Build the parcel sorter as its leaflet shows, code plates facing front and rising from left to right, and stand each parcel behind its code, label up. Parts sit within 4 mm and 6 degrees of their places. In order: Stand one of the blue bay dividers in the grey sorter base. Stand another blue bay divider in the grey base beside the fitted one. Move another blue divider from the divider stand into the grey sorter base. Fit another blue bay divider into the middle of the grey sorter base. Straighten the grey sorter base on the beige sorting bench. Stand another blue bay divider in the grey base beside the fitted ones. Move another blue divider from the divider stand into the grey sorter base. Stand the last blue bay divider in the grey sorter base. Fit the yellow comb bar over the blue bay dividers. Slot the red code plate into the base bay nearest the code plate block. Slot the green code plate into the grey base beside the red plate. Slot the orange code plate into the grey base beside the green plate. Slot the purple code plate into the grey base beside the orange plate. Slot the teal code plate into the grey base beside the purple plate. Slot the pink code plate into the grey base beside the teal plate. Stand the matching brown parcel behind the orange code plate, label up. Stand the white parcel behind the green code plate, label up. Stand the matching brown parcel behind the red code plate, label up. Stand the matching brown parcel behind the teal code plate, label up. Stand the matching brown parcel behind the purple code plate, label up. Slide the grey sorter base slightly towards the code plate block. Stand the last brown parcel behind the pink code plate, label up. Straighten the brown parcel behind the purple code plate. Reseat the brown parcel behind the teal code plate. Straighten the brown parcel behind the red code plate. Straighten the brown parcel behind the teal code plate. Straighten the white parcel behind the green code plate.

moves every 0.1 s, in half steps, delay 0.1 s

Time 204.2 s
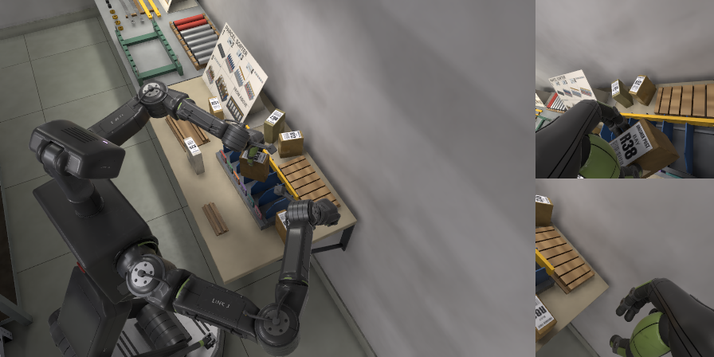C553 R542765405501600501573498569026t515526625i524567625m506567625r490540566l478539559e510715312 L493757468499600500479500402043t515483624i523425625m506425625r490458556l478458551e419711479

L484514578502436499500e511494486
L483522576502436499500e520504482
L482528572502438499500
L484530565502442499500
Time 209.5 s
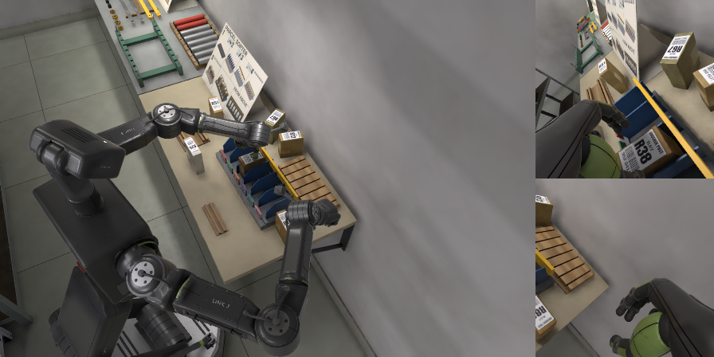C553 R543765405501600501573499569026t515526625i524567625m506567625r490540566l478539559e510715312 L486787495499600497541498409058t515489624i524417625m506416625r490460566l479461559e423728476

L441492518499542498500t500497500i500502500m500502500r500499500l500500501e422476576
L425492521499552498500t500501500r500500501
L415492522500562500500
L410492519500566500500
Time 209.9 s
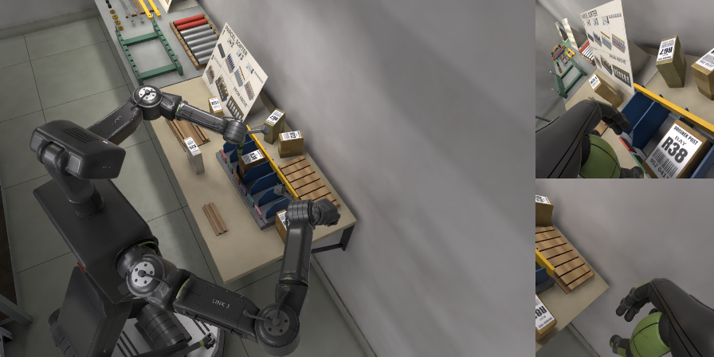C553 R542764406501600501573498569026t515526625i524567625m506567625r490540566l478539559e510715312 L472785500499600499506499400055t515488624i524418625m506418625r490460566l479461560e401723494

L410492519500566500500
L408494521500566500500e359484538
L408492521500566500500
L408492519500566500500
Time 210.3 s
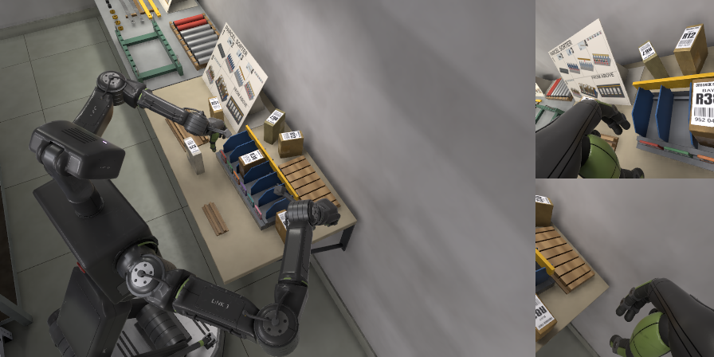C553 R542765405501600501573498569026t515526625i524567625m506567625r490540566l478539559e509716311 L450784505500600500451500413055t515488624i524418625m506418625r490460566l479461560e369720503

L408490521500566500500
L413492522500562500500
L420494520500556500500e381504473
L444508515500540500500e424498477
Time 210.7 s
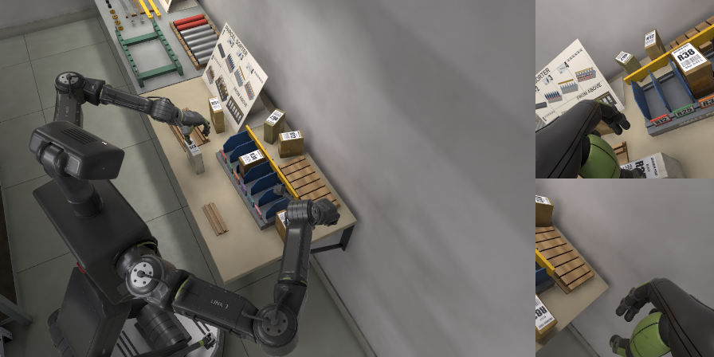C553 R542764406501600501573499569026t515526625i524567625m506567625r490540566l478539559e510715312 L434783509500600501420501440055t515488624i524418625m506418625r490460566l479461560e339722499

L471522509500522500500e467504489
L488520502500510500500
hold
L499500498
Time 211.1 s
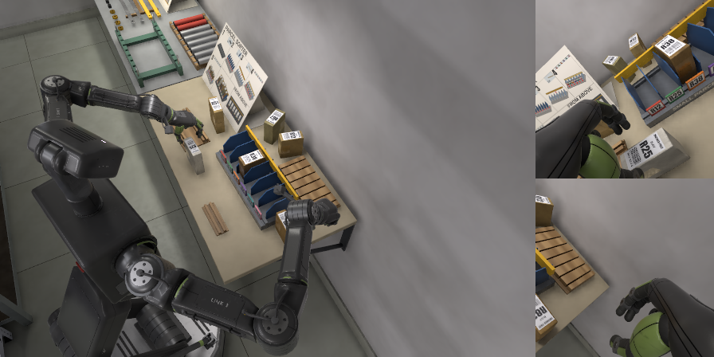C553 R542765406501600501573499569026t515526625i524567625m506567625r490540566l478539559e510715312 L430786510501600501414501448055t515489624i524418625m506418625r490460566l479461560e334722498

hold
L498498499
hold
L499498498
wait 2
L501514496498500501500
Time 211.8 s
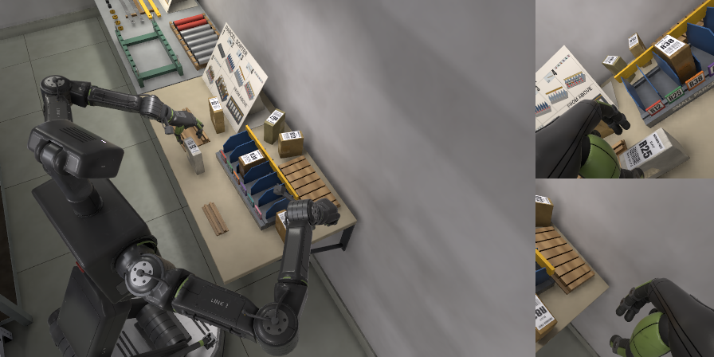C553 R542764406501600501573498569026t515526625i524567625m506567625r490540566l478539559e510715312 L430786510501600501414501448055t515489624i524418625m506418625r490460566l479461560e334722498

L502532493
L502542493500502500500
L501542496500502500500
L499536496
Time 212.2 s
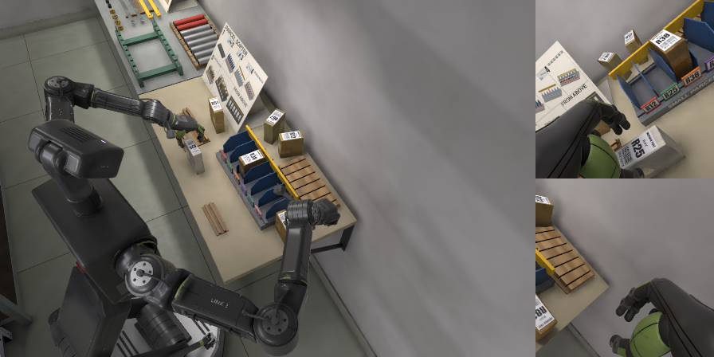C553 R542764406501600501573498569026t515526625i524567625m506567625r490540566l478539559e510715312 L431795509500600500414500449055t515489624i524418625m506418625r490460566l479461560e336725499

L499526498
L498514499
hold
hold
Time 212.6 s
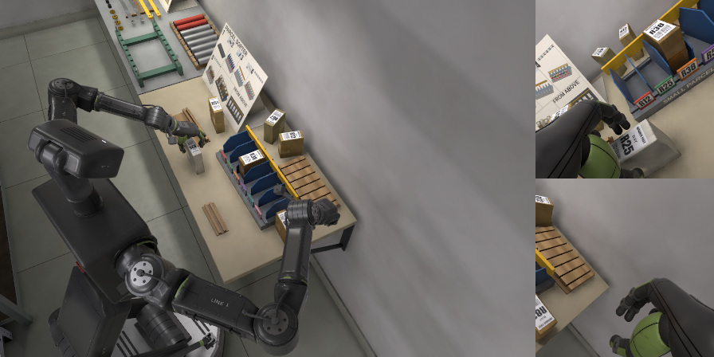C553 R542764406501600501573498569026t515526625i524567625m506567625r490540566l478539559e510715312 L431799509500600500414500449055t515489624i524418625m506418625r490460566l479461560e337726499

hold
Lt500495500i500505500m500505500
hold
Li500505500m500505500
Lt500496500i500505500m500505500
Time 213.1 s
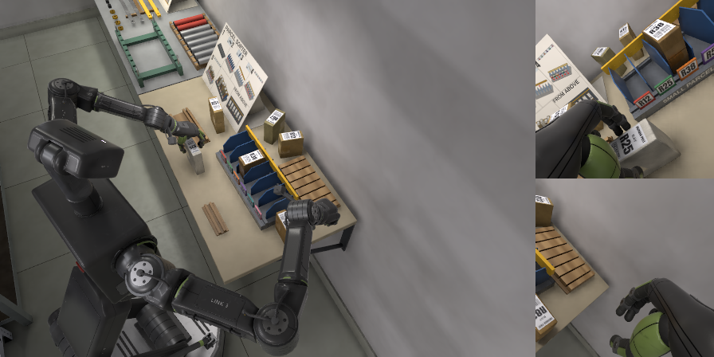C553 R542764406501600501573498569026t515526625i524567625m506567625r490540566l478539559e510715312 L431799509501600500414500449046t515484624i524423625m506423625r490460566l479461560e337726499

Lt500496500i500505500m500505500
Lt500496500i500505500m500505500
Lt500496500i500505500m500505500
L499498498t500496500i500505500m500505500
